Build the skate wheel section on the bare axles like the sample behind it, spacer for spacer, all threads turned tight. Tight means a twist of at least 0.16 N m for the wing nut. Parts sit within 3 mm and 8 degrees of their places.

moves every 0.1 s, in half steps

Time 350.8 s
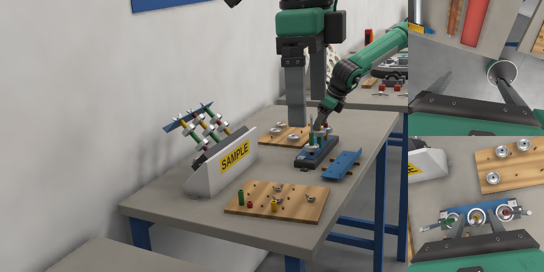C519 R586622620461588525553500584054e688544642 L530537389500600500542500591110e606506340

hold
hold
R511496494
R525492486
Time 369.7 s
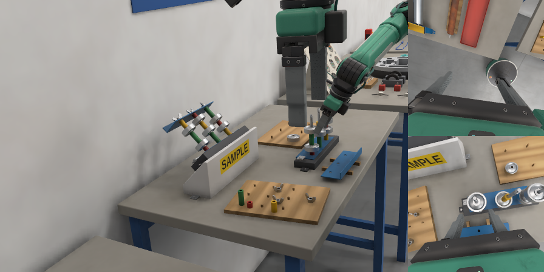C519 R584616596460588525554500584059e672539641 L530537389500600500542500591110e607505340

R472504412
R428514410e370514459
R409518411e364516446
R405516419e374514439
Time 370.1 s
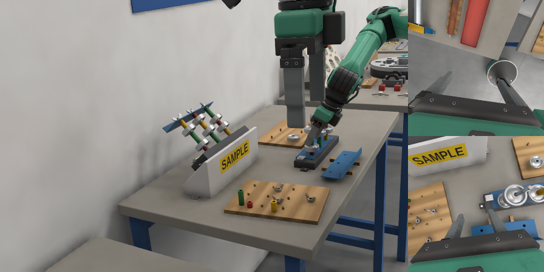C519 R568620577461588525554500584059e649541633 L530537389500600500542500591110e606505340

R406516422e385518434
R406514427e396522430
R402514428e403524424
R400514429e407520416
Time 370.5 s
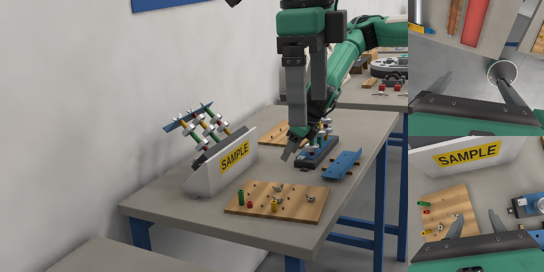C519 R547623561461588525554500584059e626545618 L530537389500600500542500591110e607505340

R400516429e414520412
R400516429
R400514429
R403514430
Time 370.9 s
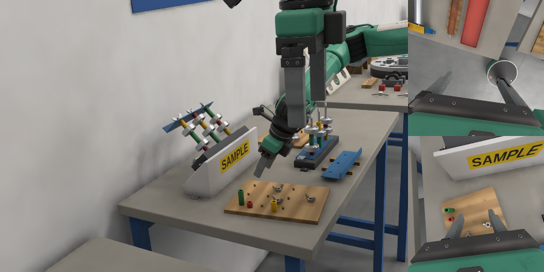C519 R525627545461589525554500584059e609550599 L530537389500600500542500591110e607505340

R406514433
R420510445
R444506461
R469502480
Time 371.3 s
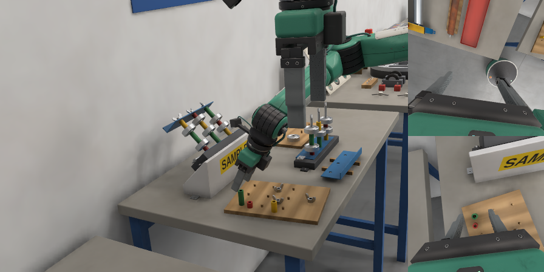C519 R510630534461589525554500584059e600555580 L530537389500600500542500591110e607505340

R488498495
hold
hold
hold
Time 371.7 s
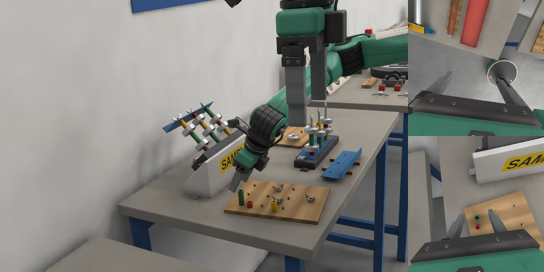C519 R509630534461588525554500584059e599555578 L530537389500600500542500591110e607505340

R505522503500500500469
R507546502
R506558500
R504550501
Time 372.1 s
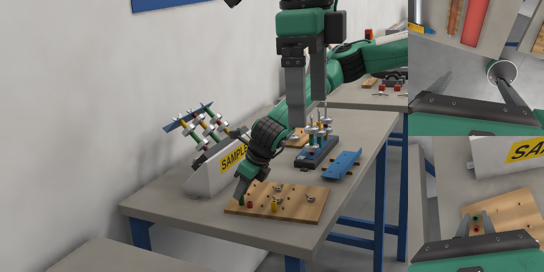C519 R510639534461589525554500584028e599560576 L530537389500600500542500591110e607505340

R504530501
R502508499
hold
hold
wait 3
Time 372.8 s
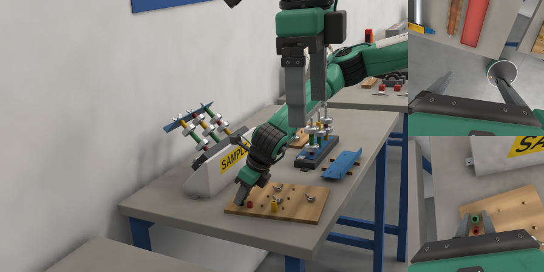C519 R510642534461588525554500584028e599562575 L530537389500600500542500591110e607505340

R505496503
Re497494497
hold
hold
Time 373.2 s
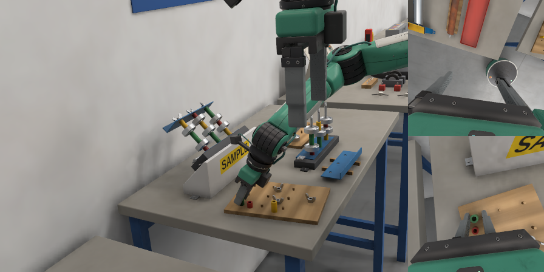C519 R510642534461588525554500584028e599561576 L530537389500600500542500591110e607505340

hold
R501498502501500502472
hold
hold
R504498499
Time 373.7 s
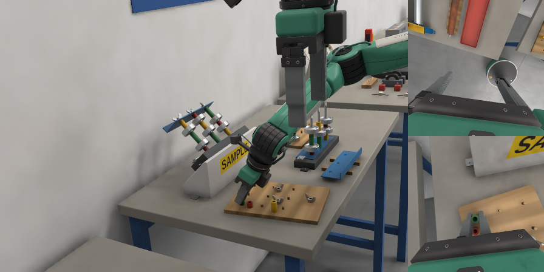C519 R510642534460588525554500584015e599561576 L530537389500600500542500591110e607505340

R504488499
R503470501
R506444506
R512420511
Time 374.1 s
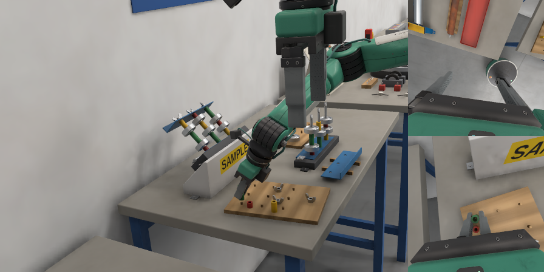C519 R510638534460588525554500584015e599558578 L530537389500600500542500591110e607505340

R527412527
R550420551
R568436575
R578450587499500498500e556456598
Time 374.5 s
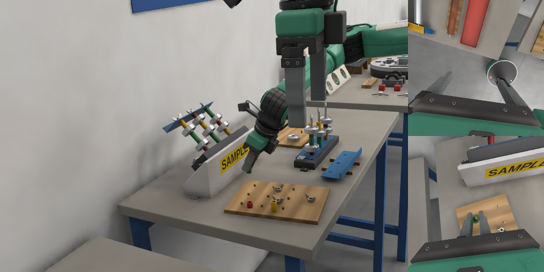C519 R519619543460588525553500585015e605547593 L530537389500600500542500591110e607505340

R583458591
R585460591
R587460590
R585460591
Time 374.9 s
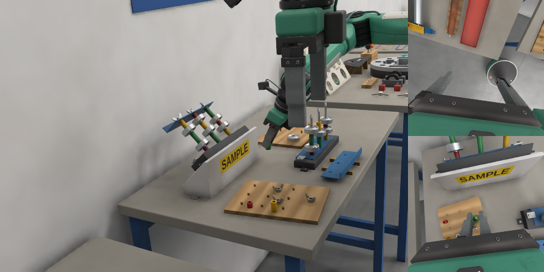C519 R536611562460588525553500585015e621540613 L530537389500600500542500591110e607506340

R586460593e591470576
R586460593e597468570
R586462593e607476567
R586468593e611486559
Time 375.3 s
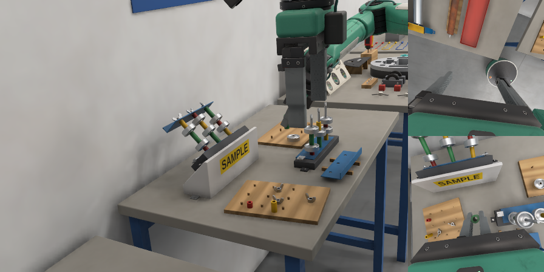C519 R554603581460588525553500585015e642534629 L530537389500600500543500591110e607506340

R584470593e615486552
R588480594e618494543
R588488594e622500535
R586494594e631506530
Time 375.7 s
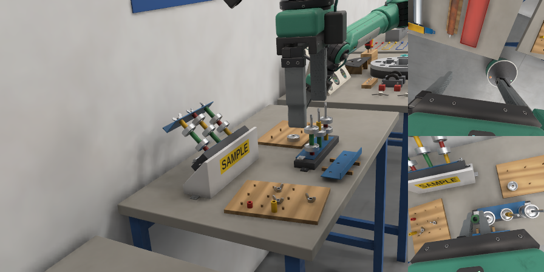C519 R572598601460588525553500585015e668532640 L530537389500600500542500591110e607506340

R587498596e630510520
R588500594e631512511
R586500593e626512502
R583502589e620514494
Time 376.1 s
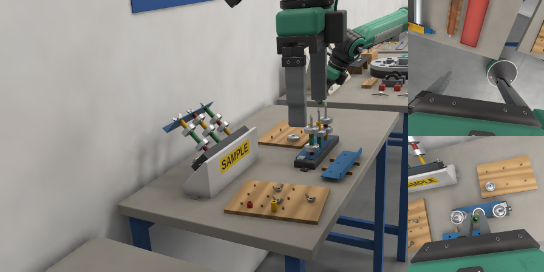C519 R588598619460588525553500585015e696535642 L530537389500600500542500591110e607506340

R570500576
R550500553
R528498529
R512498511
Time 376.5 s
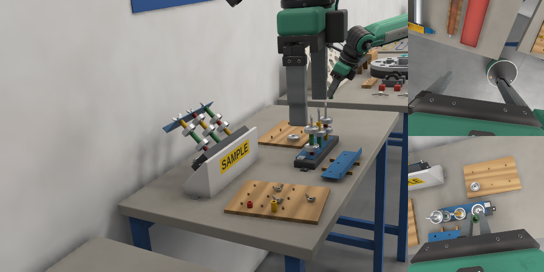C519 R601598633460588525553500585015e712537640 L531537389500600500542500591110e606505340

hold
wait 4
R502500499
hold
hold
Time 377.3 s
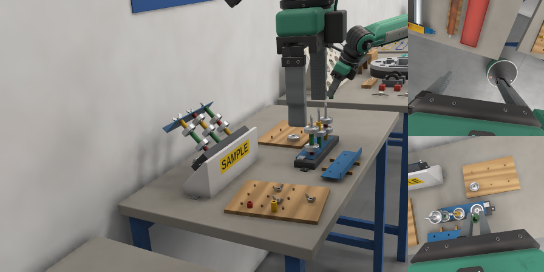C519 R601598634461588525554500584015e712537640 L530537389500600500542500591110e606506340

hold
R493500504
R484502509
R480506510
R483508512
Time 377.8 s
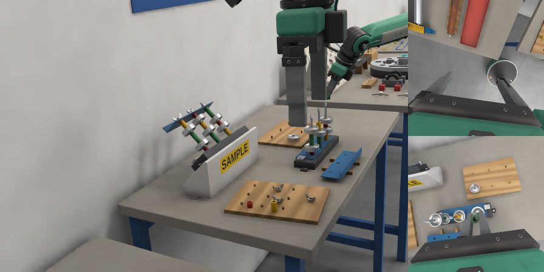C519 R598599635461589525554500584015e709537641 L530537389500600500542500591110e606505340

R490510507
R497512503
R502518499
R504524499
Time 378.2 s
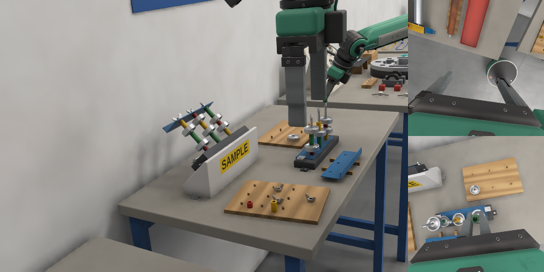C519 R596602636461588525554500584015e707537641 L530537389500600500542500591110e606506340

R502540499
R500554500
R502556499
R502548499e485504505
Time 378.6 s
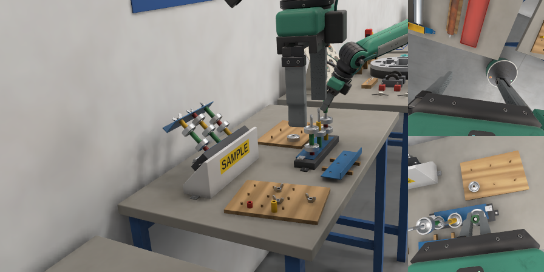C519 R596613636461588525554500584015e705540641 L530537389500600500542500591110e606506340

R502526499
R502506499
hold
hold
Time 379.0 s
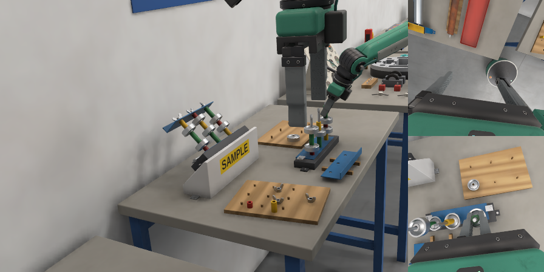C519 R596616636461588525554500584015e704539642 L530537389500600500542500591110e606506340

R502498499500500500540
R502498499500500500540
R502498499500500500540
R502498499500500500521
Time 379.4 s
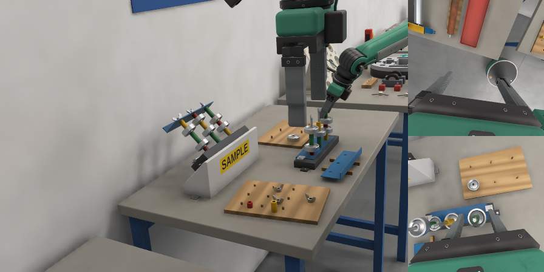C519 R596616636461588525554500584058e704539642 L530537389500600500542500591110e606506340

hold
hold
R504490499
R506472498
R508446498
